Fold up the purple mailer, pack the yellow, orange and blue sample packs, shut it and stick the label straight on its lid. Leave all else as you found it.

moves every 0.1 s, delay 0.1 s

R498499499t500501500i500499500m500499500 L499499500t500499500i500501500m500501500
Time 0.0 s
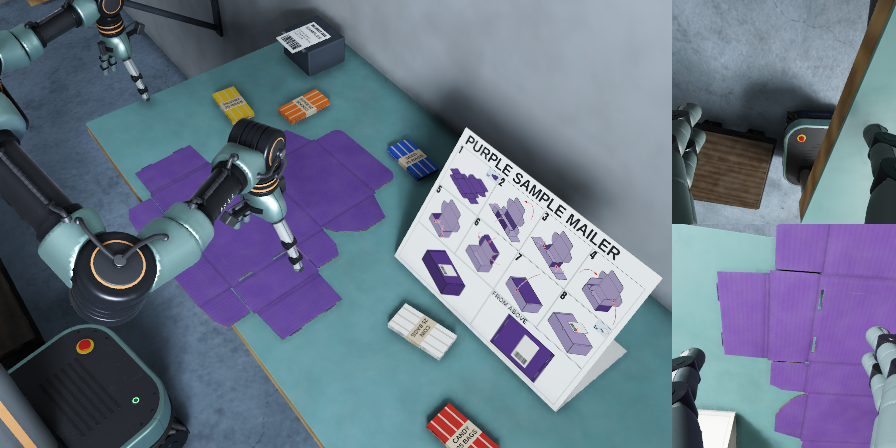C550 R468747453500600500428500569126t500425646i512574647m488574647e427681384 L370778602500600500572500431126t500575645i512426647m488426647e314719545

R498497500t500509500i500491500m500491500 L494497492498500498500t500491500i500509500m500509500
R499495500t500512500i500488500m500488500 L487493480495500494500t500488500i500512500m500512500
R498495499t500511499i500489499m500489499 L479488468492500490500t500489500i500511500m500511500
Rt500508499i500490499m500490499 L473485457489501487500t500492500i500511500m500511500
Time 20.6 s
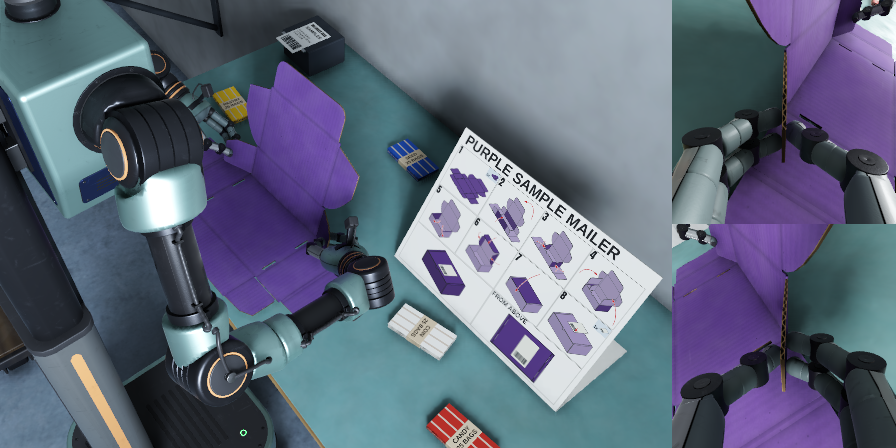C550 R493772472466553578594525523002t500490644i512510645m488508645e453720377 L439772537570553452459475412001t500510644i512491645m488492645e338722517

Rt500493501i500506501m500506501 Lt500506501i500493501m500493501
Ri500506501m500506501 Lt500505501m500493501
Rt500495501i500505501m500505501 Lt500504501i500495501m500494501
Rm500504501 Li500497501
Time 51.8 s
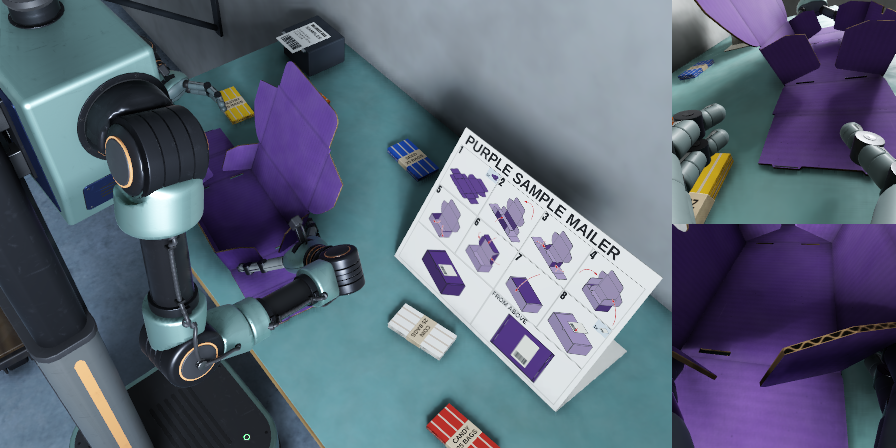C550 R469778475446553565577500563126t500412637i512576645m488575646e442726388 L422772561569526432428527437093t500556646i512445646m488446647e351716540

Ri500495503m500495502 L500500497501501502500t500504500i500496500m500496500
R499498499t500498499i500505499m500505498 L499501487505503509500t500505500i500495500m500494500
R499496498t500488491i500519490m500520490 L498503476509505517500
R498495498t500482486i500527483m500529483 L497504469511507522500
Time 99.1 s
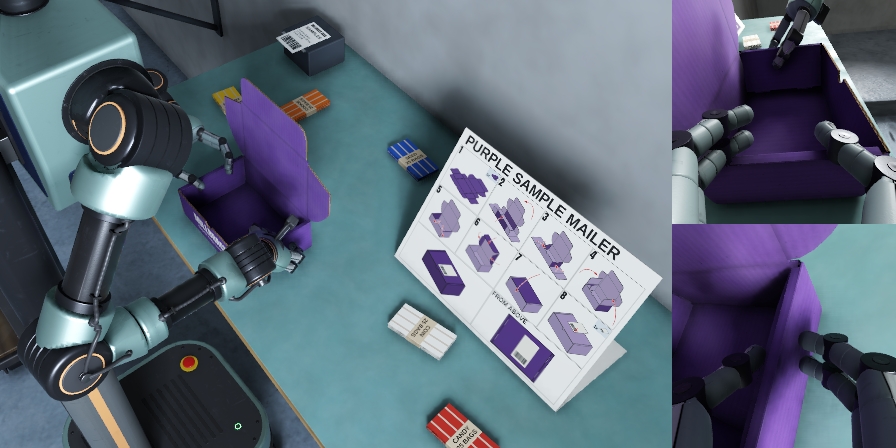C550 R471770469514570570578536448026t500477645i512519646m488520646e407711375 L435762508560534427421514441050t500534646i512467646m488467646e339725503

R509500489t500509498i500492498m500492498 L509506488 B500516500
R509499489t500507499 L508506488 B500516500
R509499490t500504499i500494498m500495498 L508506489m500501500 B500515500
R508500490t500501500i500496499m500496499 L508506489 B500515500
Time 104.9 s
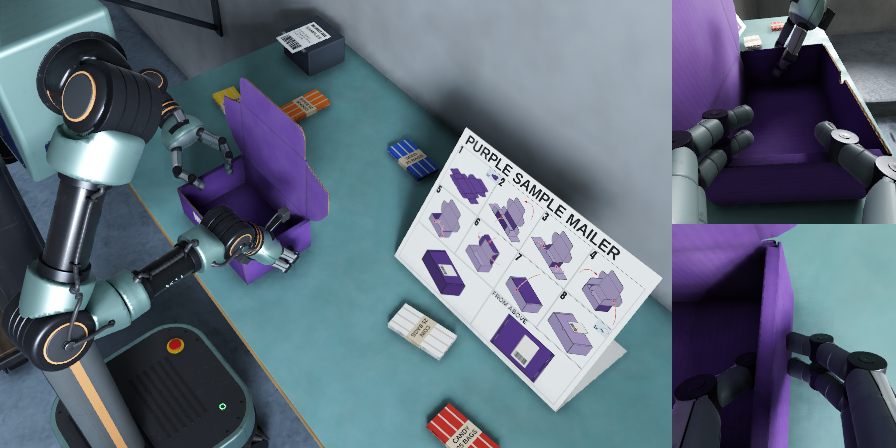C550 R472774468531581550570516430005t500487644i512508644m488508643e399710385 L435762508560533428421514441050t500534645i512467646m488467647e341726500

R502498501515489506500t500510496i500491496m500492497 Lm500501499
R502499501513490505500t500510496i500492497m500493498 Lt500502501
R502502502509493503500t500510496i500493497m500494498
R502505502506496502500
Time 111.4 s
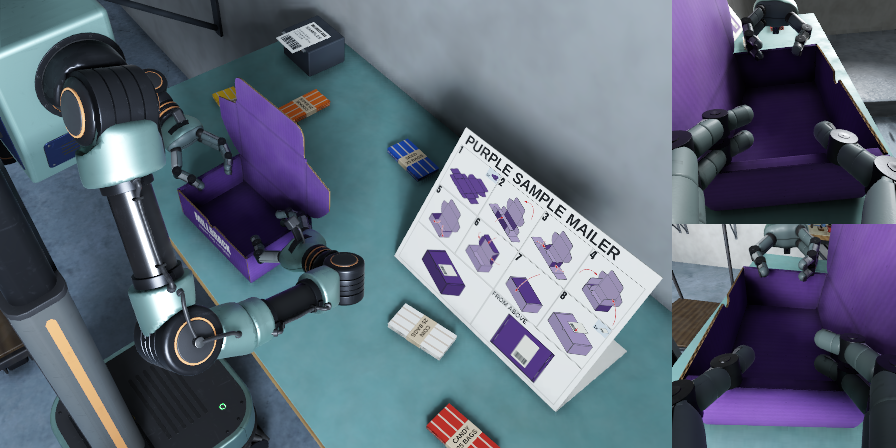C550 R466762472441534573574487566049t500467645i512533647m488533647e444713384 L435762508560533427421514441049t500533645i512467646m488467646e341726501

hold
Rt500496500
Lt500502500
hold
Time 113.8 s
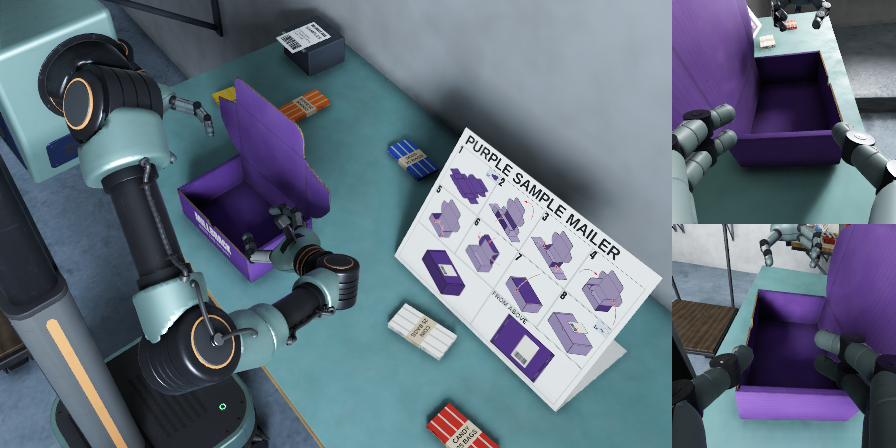C550 R464747460444534576575482564050t500466646i512533647m488533647e455686363 L422749521567538436427518434079t500549646i512452647m488452646e317721515

R500500500 L509501558513504508500
L518498557514509511500
L521496557515511513500
L518496556515511513500
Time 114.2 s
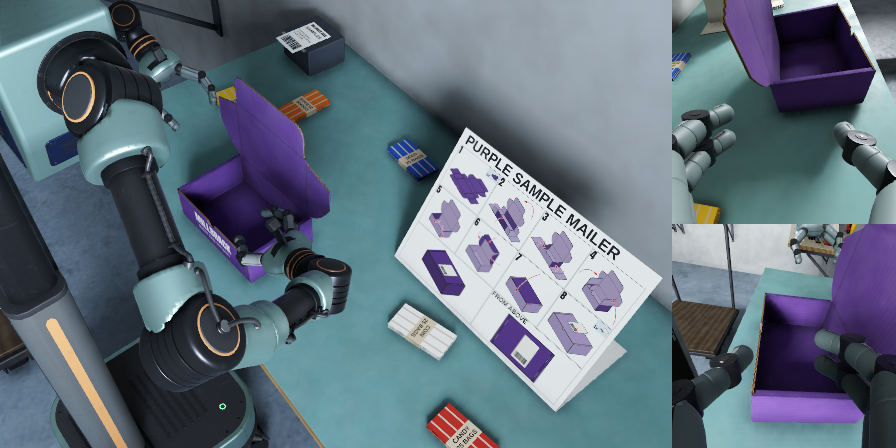C550 R462747459444533576575481564050t500466646i512533647m488533647e456682362 L423750546558555441421521442080t500549646i512452646m488452646e322721539

L514498546511509509500
L511500537508506505500
L505501521505503502500
L500500506
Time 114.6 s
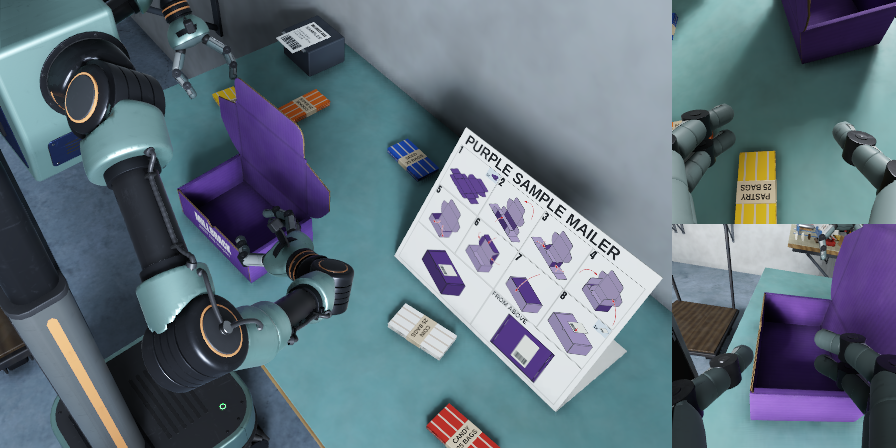C550 R462747459444533576575481564050t500466646i512533647m488533647e456682362 L430749568541572445412517457080t500549646i512452646m488452646e343722553

hold
hold
hold
hold
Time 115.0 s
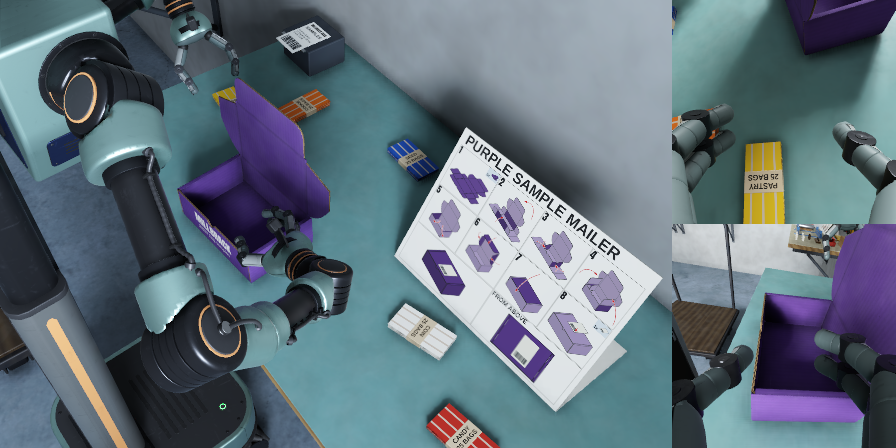C550 R462747459444533576575481564050t500466646i512533647m488533647e456682362 L430749569540573446411518458080t500549646i512452646m488452646e345722554

hold
L499500500
hold
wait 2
L499500500 B500494505
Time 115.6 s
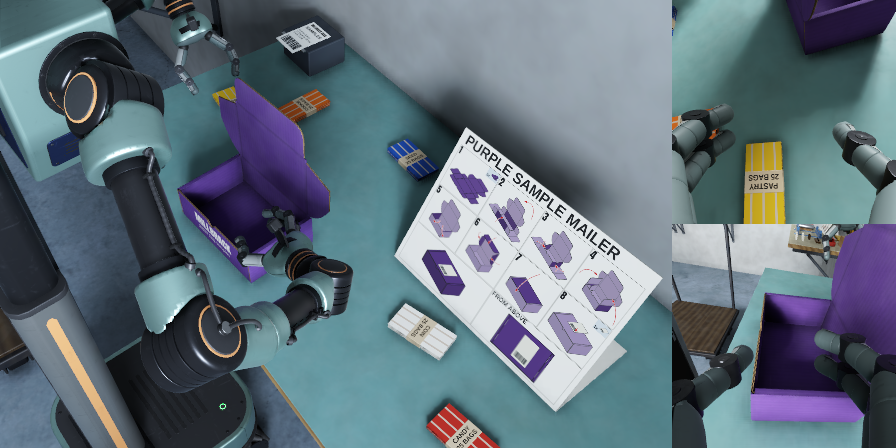C550 R462747459444533576575481564050t500466646i512533647m488533647e456682362 L430749569541573446411518458080t500549646i512452646m488452646e345722554

B500483514
B500469525
R502501496501500500500 B500458534
B500448541
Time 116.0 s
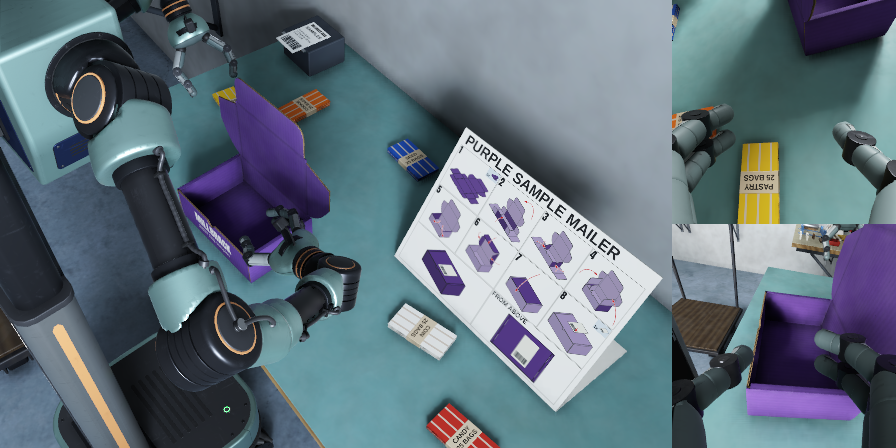C550 R465747458441534573572481567050t500466646i512533647m488533647e464682360 L429750567543573447413518454080t500549646i512452646m488452646e345722547

R502500496 B500441547
B501438550
B501438551
B501440549
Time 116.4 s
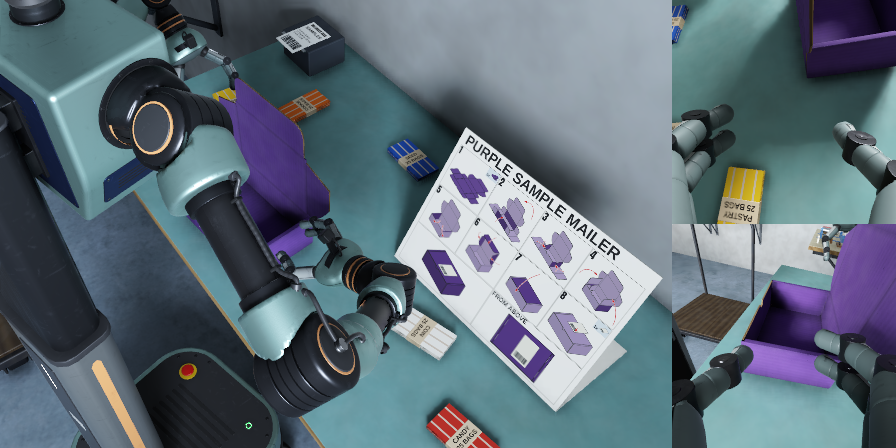C550 R485747450430533563561481577050t500466646i512533647m488533647e502682354 L433749552550574455421518441080t500549646i512452646m488452646e353722517

B501445545
B501454538
B501463531
B500475521
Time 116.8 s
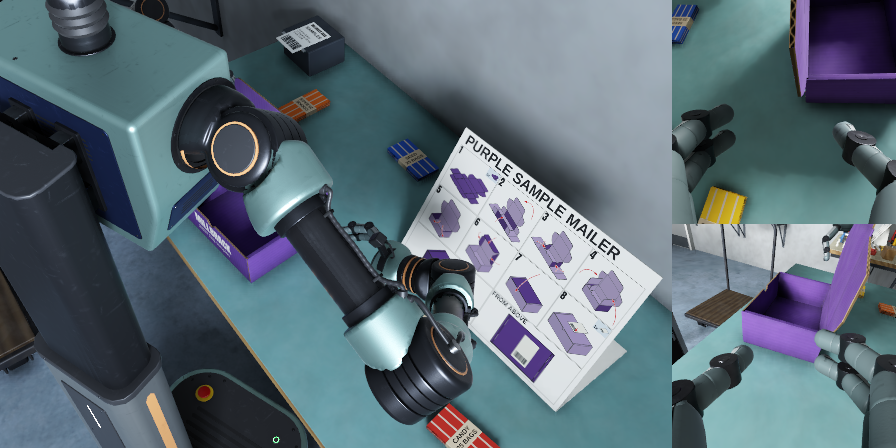C550 R500747447423533555551481584050t500466646i512533647m488533647e524682354 L436749543555574461429518432080t500549646i512452646m488452646e359722502

B500488510
hold
hold
hold
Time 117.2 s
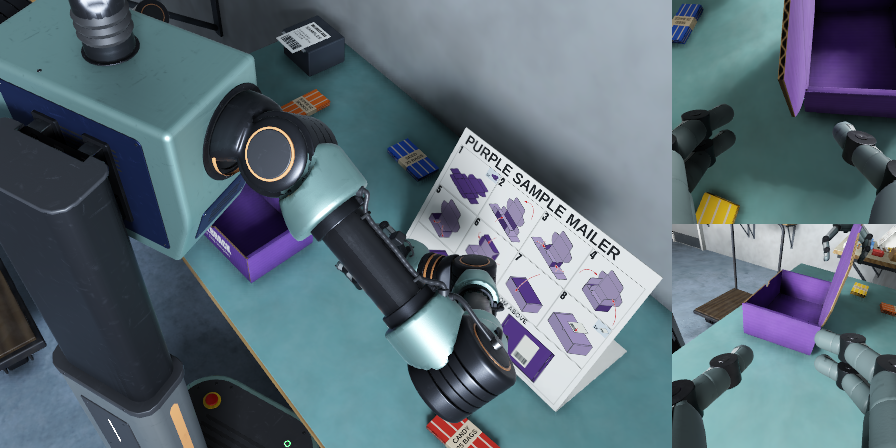C550 R505747447421533552548481586050t500466646i512533647m488533647e533682355 L437750540557574463431518429080t500549646i512452646m488452646e361722496

hold
hold
hold
hold
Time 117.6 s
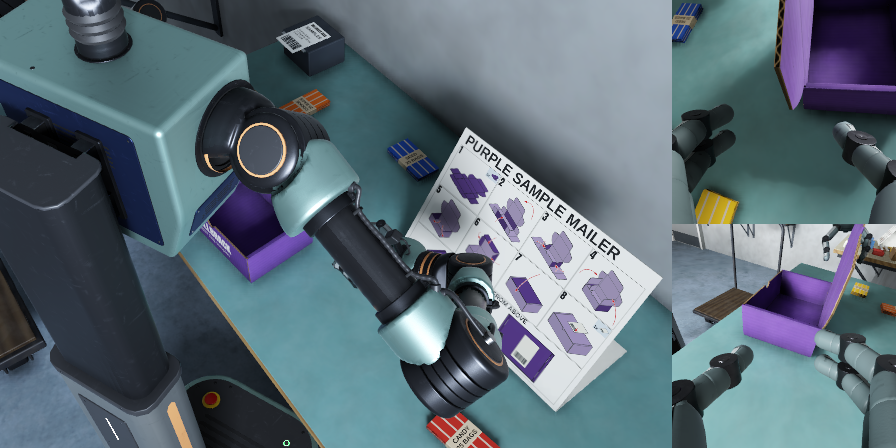C550 R504747448421533552548481586050t500466646i512533647m488533647e532682355 L436750540557573463431518429080t500549646i512452646m488452646e361722496

hold
L498500516503502505500
L499502534507505510500
L501503548510507514500
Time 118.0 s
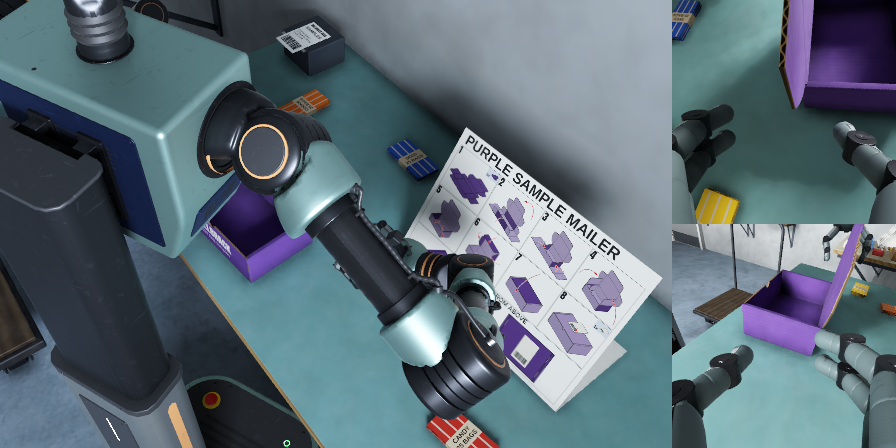C550 R505747447421533552548481586050t500466646i512533647m488533647e533682355 L436750543554576464430517431080t500549646i512452646m488452646e364721498

L501504558512507518500
L500503562513508520500
L499503560514509520500
L499502551512507517500
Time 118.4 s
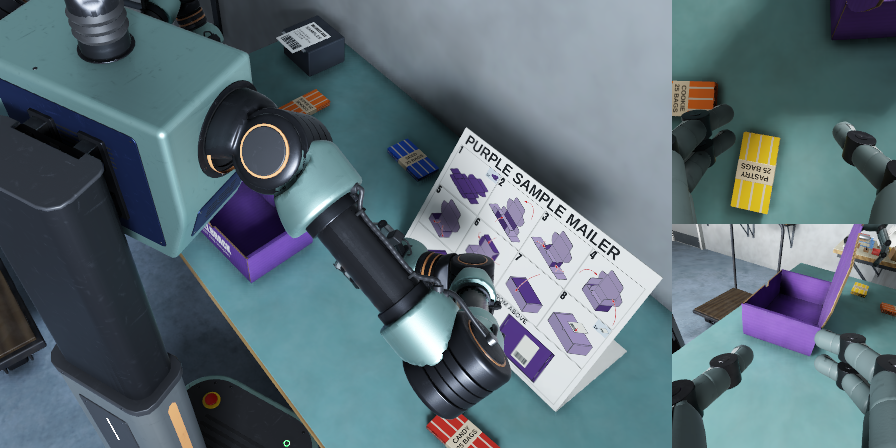C550 R505747448421533552548481586050t500466646i512533647m488533647e533682355 L436752567530591472420509441080t500549646i512452646m488452646e384715513

L499502538509505512500
L498500522506503507500
hold
hold
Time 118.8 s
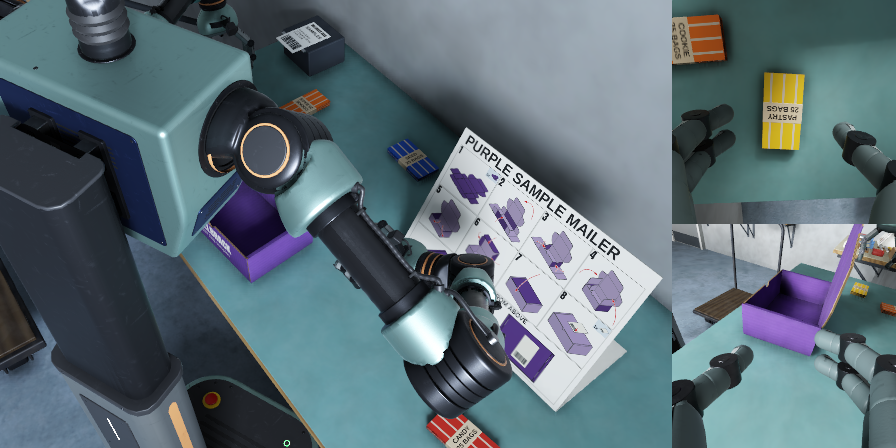C550 R505747448421533552548481586050t500466646i512533647m488533647e533682355 L436753585510598482414500449080t500549646i512452646m488452646e396704523

L499500499501500500500
hold
L499502500t500495500i500504500m500505500
L499514500t500496500i500502500m500503500
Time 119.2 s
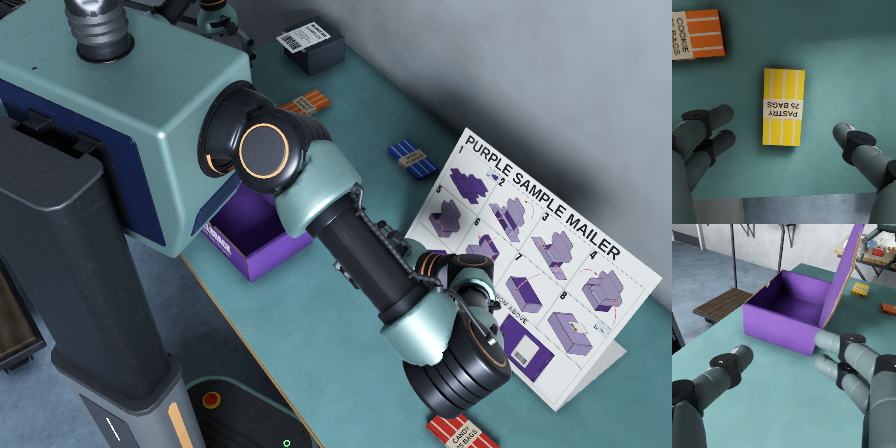C550 R505747447421533552548481586050t500466646i512533647m488533647e533682355 L436753585510598483414500449080t500549646i512452646m488452646e396705523

L499528500t500494500i500505500m500505500
L500538500t500501500i500501500m500501500
L500541500t500498500i500504500m500504500
L499537500t500500499i500501500m500501500
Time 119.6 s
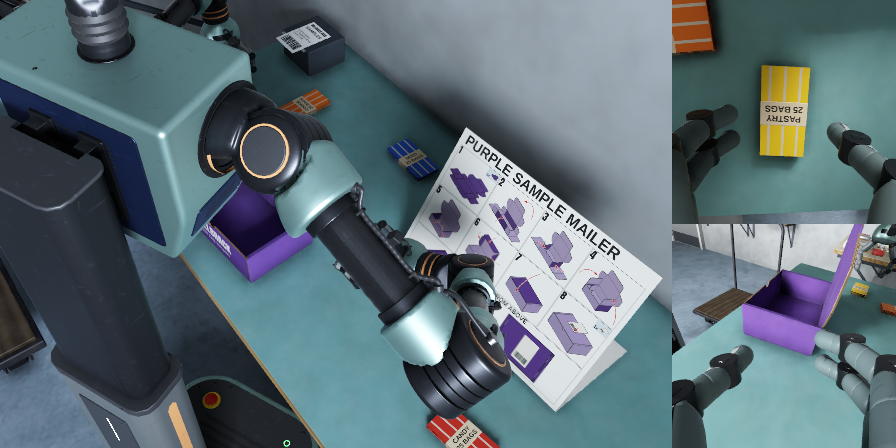C550 R505747447421533552548481586050t500466646i512533647m488533647e533682355 L436765585510598483414500449072t500545646i512455646m488456646e397705522

L499531499t500497500i500502500m500502500
L499519499t500501500i500499500m500499500
L499510499t500501500i500499500
Li500499500
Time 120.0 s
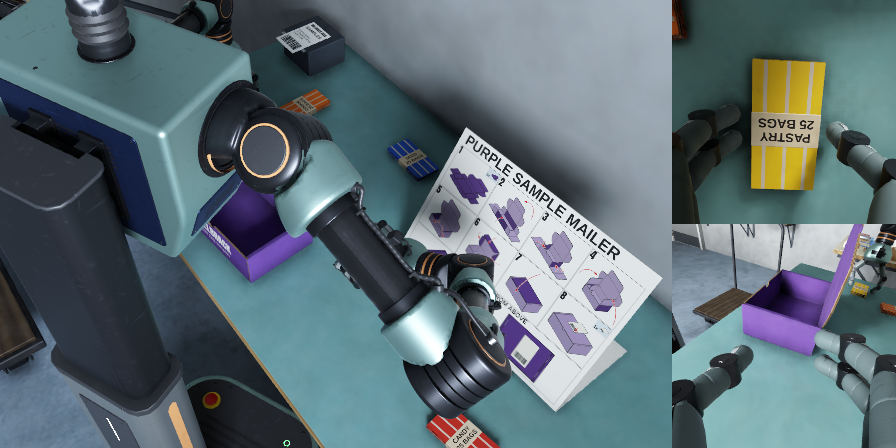C550 R505747448421533552548481586050t500466646i512533647m488533647e533682355 L436778585510598483414500449069t500544645i512457646m488457646e399703524

L498502499
hold
Lt500496500i500504500m500504501
L498501499t500495500i500505500m500505501
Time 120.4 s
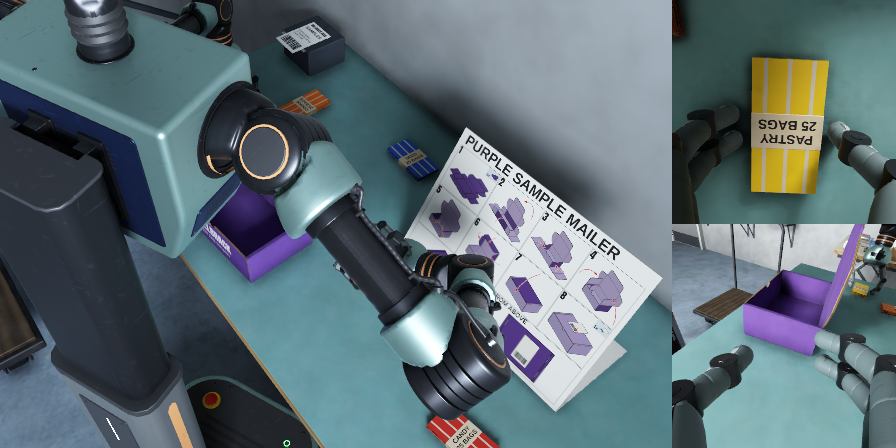C550 R505747447421533552548481586050t500466646i512533647m488533647e533682355 L436779585510598484414501449071t500545645i512456646m488458646e399703524

Lt500495500i500505500m500505501
Lt500495500i500505500m500505500
Lt500495500i500505500m500505500
Lt500495500i500505500
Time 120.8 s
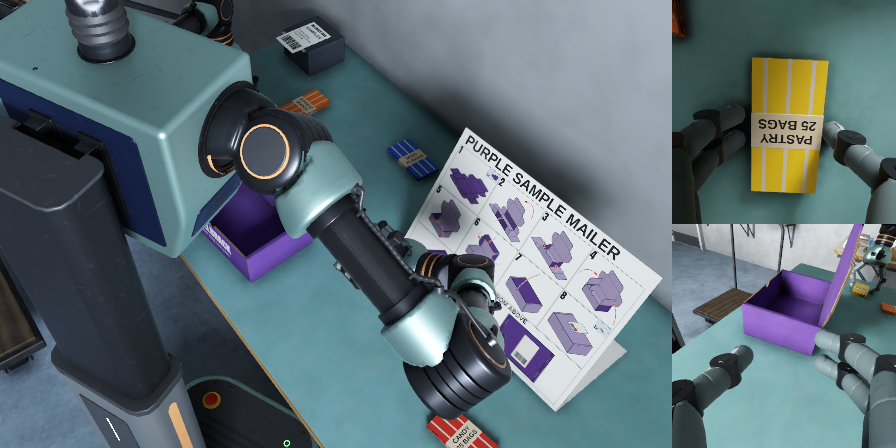C550 R505747447421533552548481586050t500466646i512533647m488533647e533682355 L437779585511598484414501449062t500539645i512461647m488460646e399703524

Lt500495500i500505500m500500501
Lt500499500i500501500m500502500
Lt500496500i500504500m500504500
Lt500495499m500506499
Li500505499m500507500
Lt500495499i500506499
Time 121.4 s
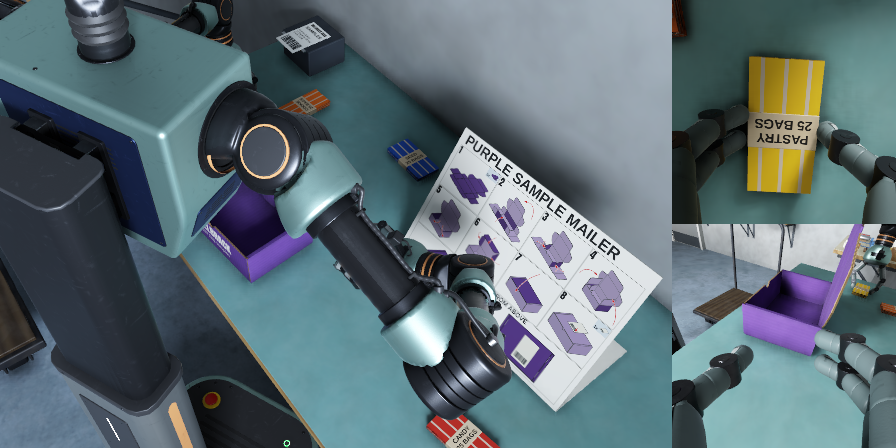C550 R505747447421533552548481586050t500466646i512533647m488533647e533682355 L437779585511598484414501449055t500535645i512464647m488462646e399703524

Lt500495499i500507499
hold
hold
R504495515498500497500t500492500i500508500m500508500 L497495498
R509491532496501494500t500484500i500516500m500515500 L497487498
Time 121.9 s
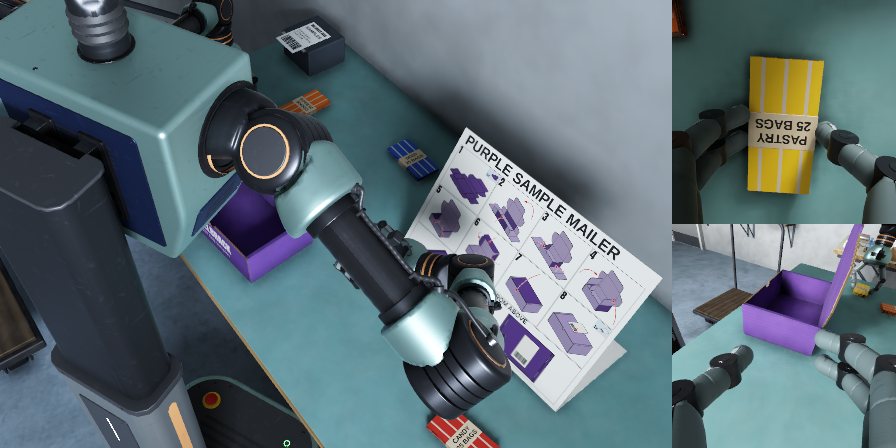C550 R505747447421533552548481586050t500466646i512533647m488533647e533682355 L437779585511598484414501449053t500534645i512465647m488463646e399703524

R513487546494502491500m500514500 L498476500
R516486554492503490500 L498470500t500494499i500506499
R517486560491505489500 L499467499
R516487562490508488500 L499469499
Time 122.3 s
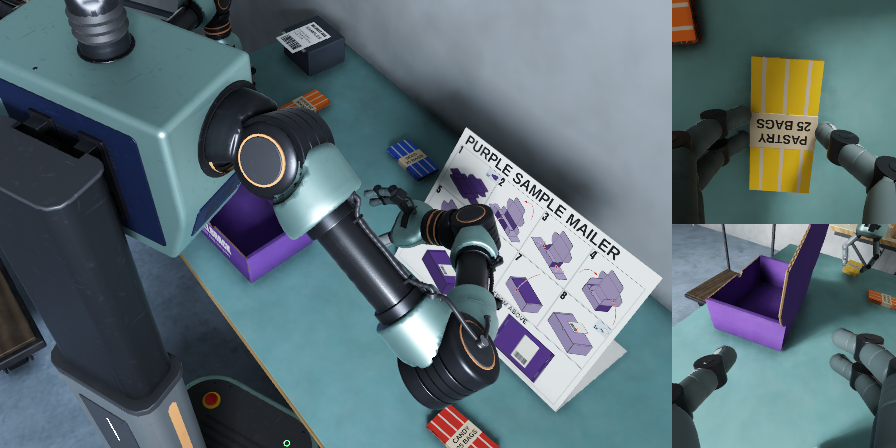C550 R511743466427546550548483586079t500451646i512547647m488547647e531694363 L436770585510598484414500449051t500534645i512466646m488465647e398705522

R514489560488511487500 L499481499
R515492560487514487500
R519495561484515488500
R523499560482515489500 L499499500
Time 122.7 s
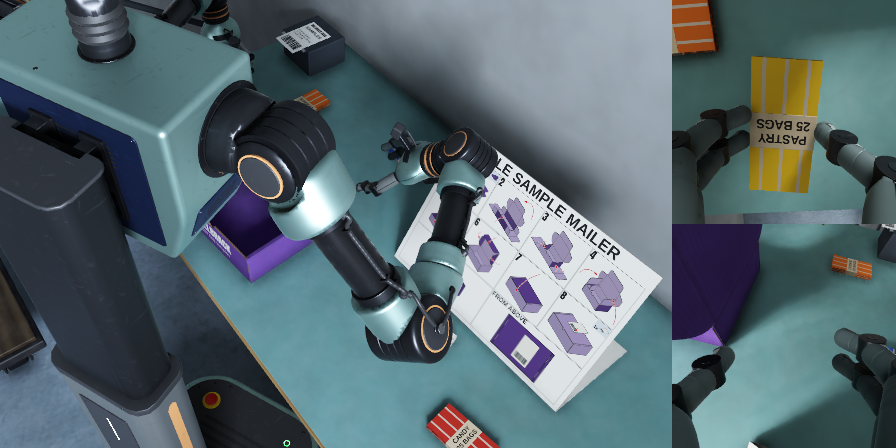C550 R518739493444566550558488581081t500450646i512548647m488548647e522717392 L436762585510598484414500449050t500533645i512466646m488465647e397705522

R526505558481513489500 L499499500
R528512554480511488500 Li500507499m500503499
R526518548481511487500
R523522544482511486500
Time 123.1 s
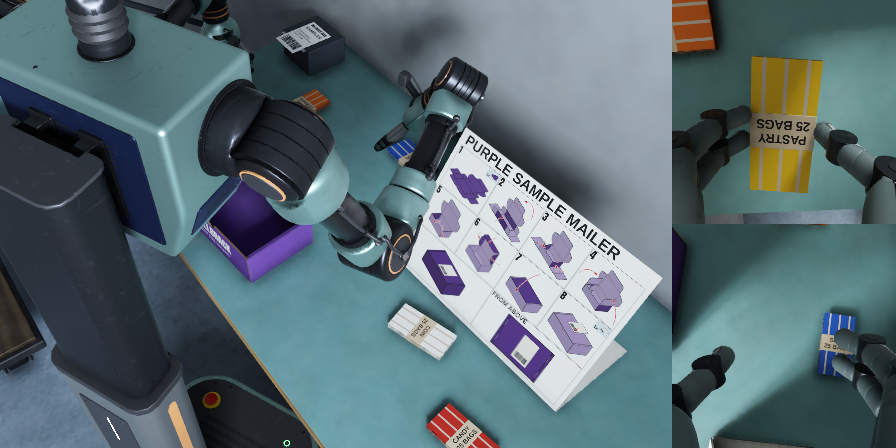C550 R530742519465586537571500570081t500450646i512548647m488548647e513719433 L436762585510598484414500449050t500533645i512466646m488465646e397705522

R520523538484511487500
R516521531487510488500
R511515519493506491500
R505507506498503495500
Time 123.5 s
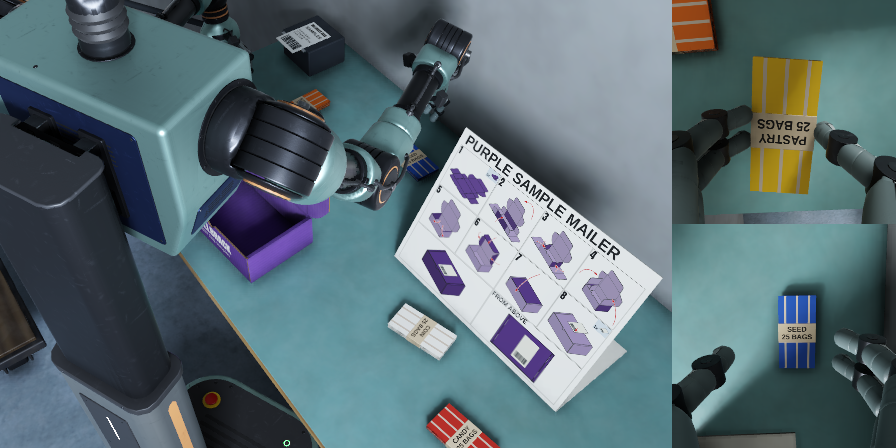C550 R539751536485597518582502558081t500450646i512548647m488548647e509706457 L436762585510598484414500449049t500533645i512467646m488466646e397705522

R502503498500501498500
hold
hold
hold
